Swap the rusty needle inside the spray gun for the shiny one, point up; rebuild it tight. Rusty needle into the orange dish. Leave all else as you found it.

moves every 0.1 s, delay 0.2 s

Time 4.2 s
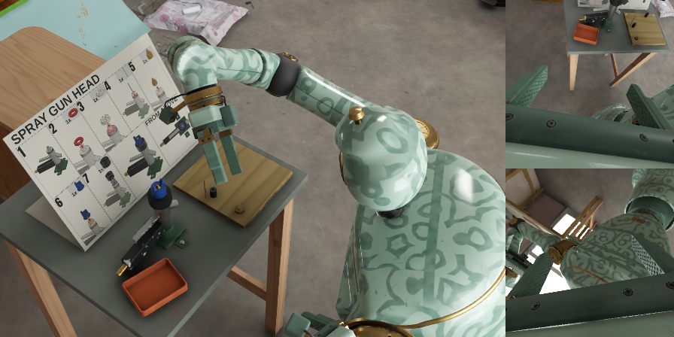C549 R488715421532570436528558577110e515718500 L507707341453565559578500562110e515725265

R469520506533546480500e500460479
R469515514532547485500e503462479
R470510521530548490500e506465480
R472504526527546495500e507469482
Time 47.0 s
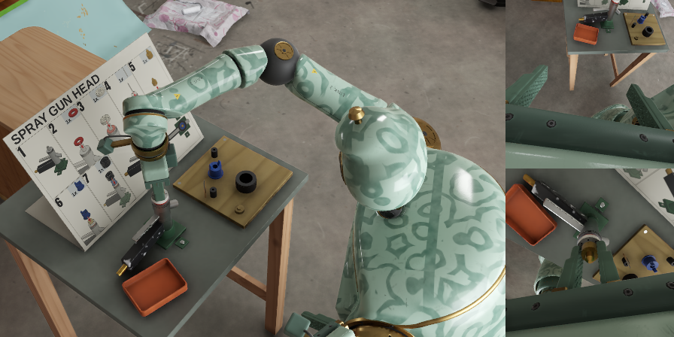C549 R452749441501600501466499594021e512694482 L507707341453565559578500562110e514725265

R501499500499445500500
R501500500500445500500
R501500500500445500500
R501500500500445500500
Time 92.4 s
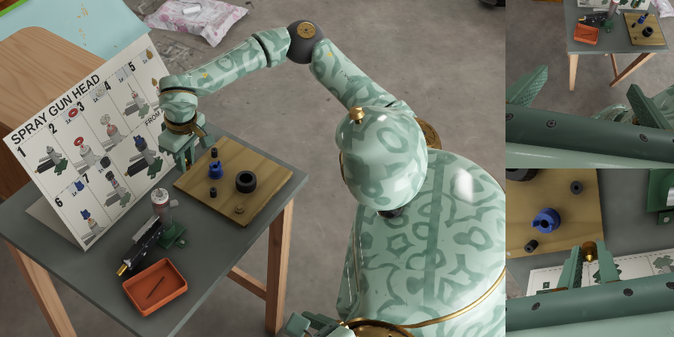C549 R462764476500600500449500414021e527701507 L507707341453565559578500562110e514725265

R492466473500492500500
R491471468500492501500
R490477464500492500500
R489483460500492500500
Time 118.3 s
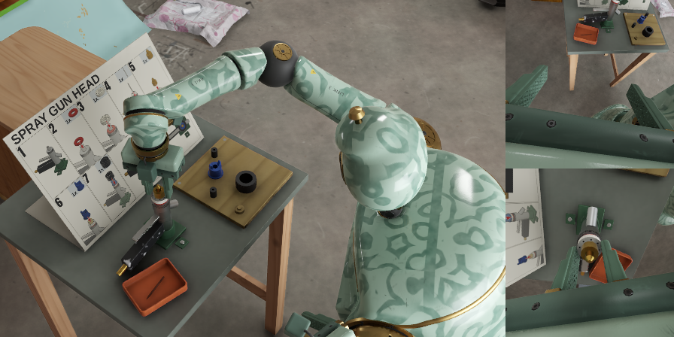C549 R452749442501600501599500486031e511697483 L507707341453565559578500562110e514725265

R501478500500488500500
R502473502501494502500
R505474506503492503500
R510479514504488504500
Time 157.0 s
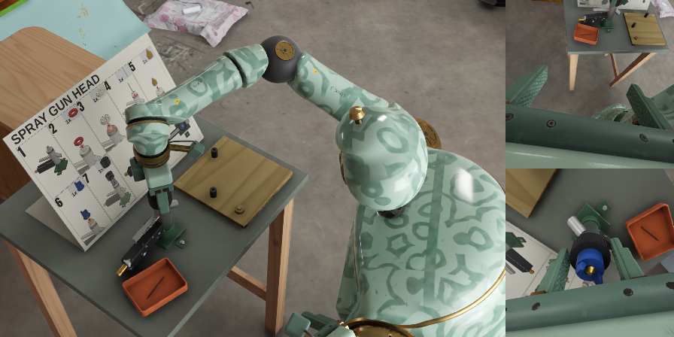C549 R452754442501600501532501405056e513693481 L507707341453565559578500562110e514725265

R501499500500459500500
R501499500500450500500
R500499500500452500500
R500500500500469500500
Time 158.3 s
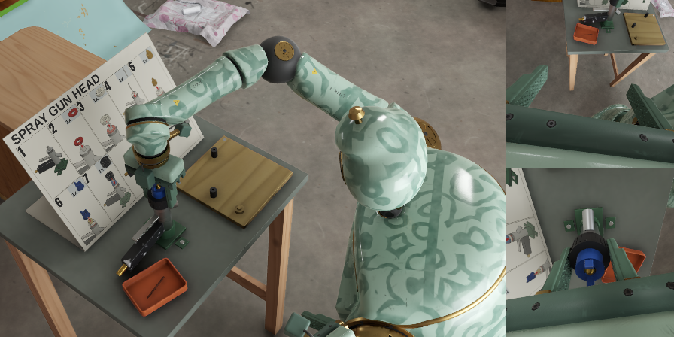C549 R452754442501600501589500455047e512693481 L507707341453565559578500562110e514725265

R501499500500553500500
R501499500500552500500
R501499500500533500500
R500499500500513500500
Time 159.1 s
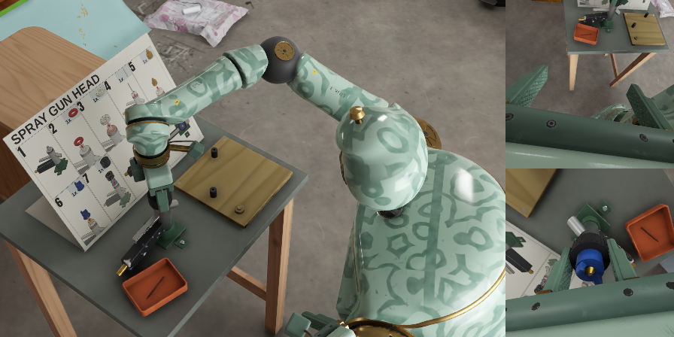C549 R453754442501600501532501405046e512693482 L507707341453565559578500562110e514725265

hold
hold
R501495500500497502500
R501486500501492504500
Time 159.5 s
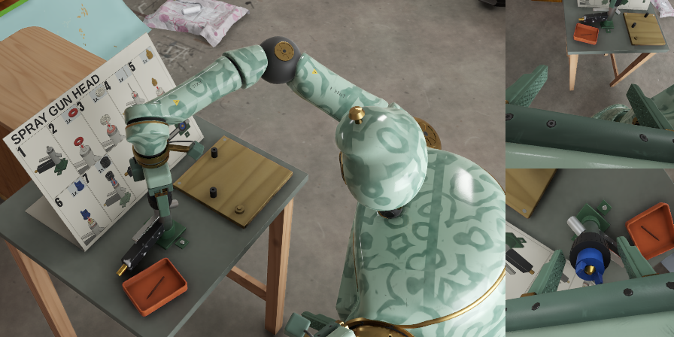C549 R452754442501600501531501405072e512693481 L507707341453565559578500562110e514725265

R501478500501489506500
R501473500501487507500
R501471500502486507500
R501470500502485507500
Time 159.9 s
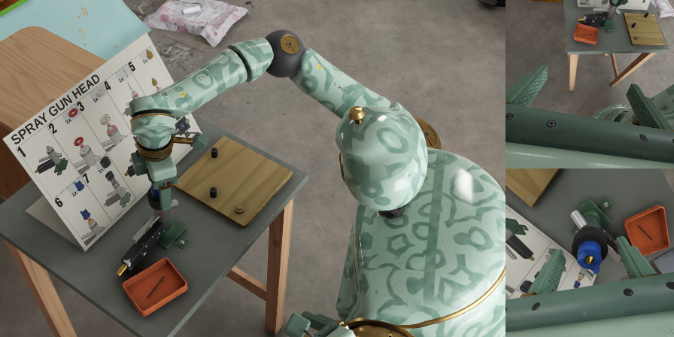C549 R452747442494600501542504409072e514690483 L507707341453565559578500562110e514725265

R505472500502485507500
R511474501502485507500
R517478501502485507500
R522482502501486507500
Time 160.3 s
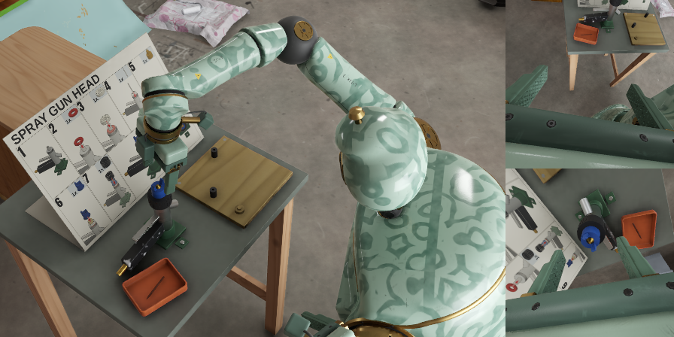C549 R454735442483599502561512421072e520684485 L507707341453565559578500562110e514725265

R523487502501487507500
R520492502501488506500
R514497501501490504500
R506499500501495502500
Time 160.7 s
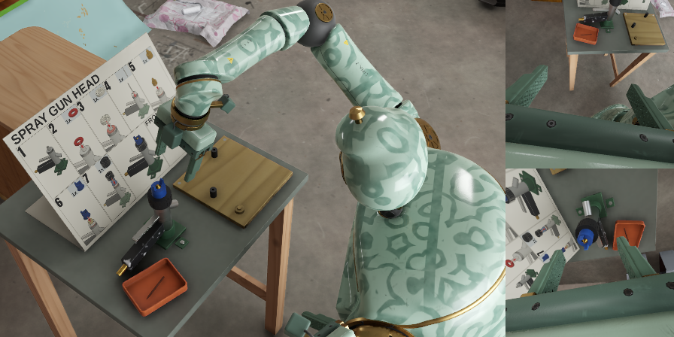C549 R463728443472596499574521436072e529680493 L507707341453565559578500562110e514725265

hold
hold
hold
hold
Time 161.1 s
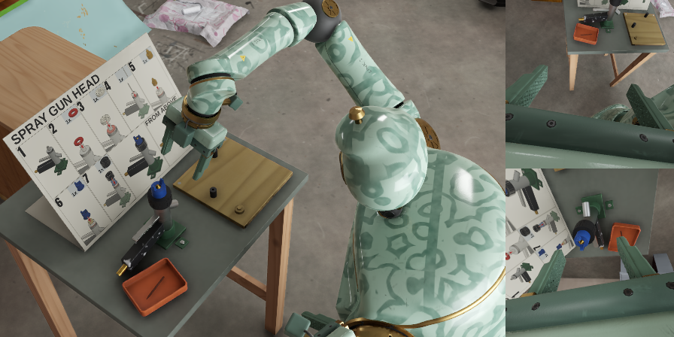C549 R465728443469595498578524441072e532680497 L507707341453565559578500562110e514725265

hold
R500500500
hold
hold
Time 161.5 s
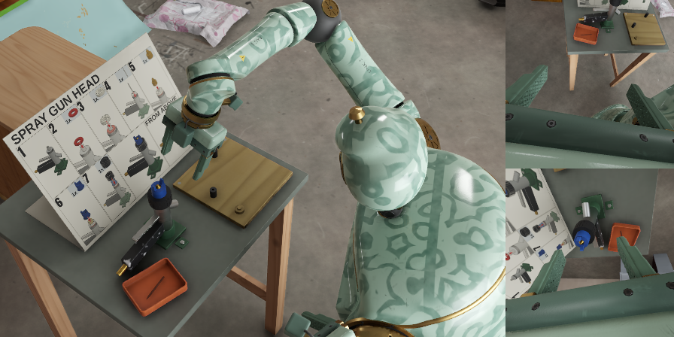C549 R465728443470595498578523441072e532680497 L507707341453565559578500562110e514725265

hold
hold
hold
hold
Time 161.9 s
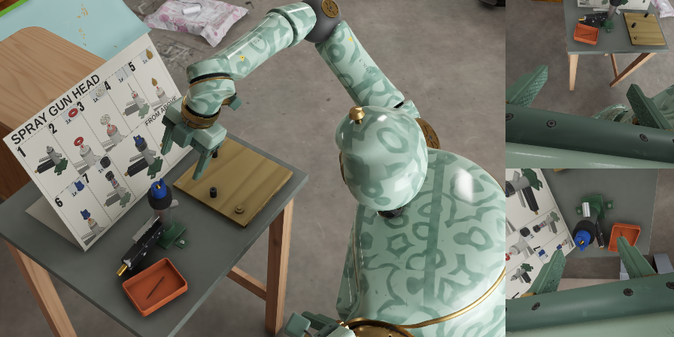C549 R465728443470595498578523441072e531680497 L507707341453565559578500562110e514725265

done
